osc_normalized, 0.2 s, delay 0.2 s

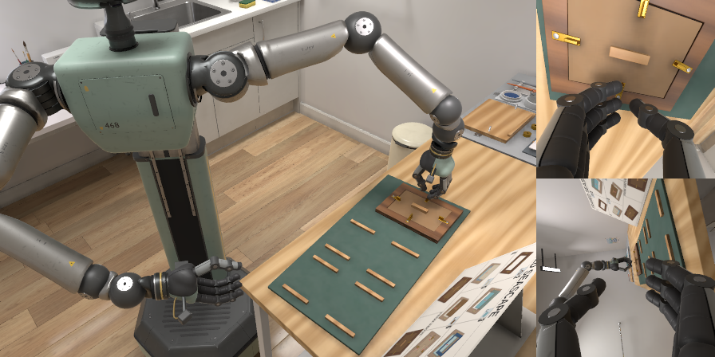R 436 237 139, -17 98 -10, 0 -11 -99, 49, tips 0 -34 145, 23 33 147, 0 33 147, -23 33 147. L 98 805 67, -11 0 -99, -58 -81 6, 9, tips 0 14 145, 23 -13 147, 0 -12 147, -23 -13 147. Base. Camera 1032 339 904, -78 -1 -63, 3 100 -6

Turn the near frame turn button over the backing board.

[0.000, 0.000, 0.000, 0.000, 0.000, 0.000, 0.21, 0.000, 0.000, 0.000, 0.000, 0.000, 0.000, 0.000, 0.000, 0.000, 0.000, 0.000, 0.000, -0.001, -0.044, -0.001, 0.016, -0.007, -0.579, 0.86, 0.000, 0.000, 0.000, 0.000, 0.000, 0.000, 0.000, 0.000, 0.000, 0.000, 0.000, 0.000, 0.000, 0.000, 0.000]
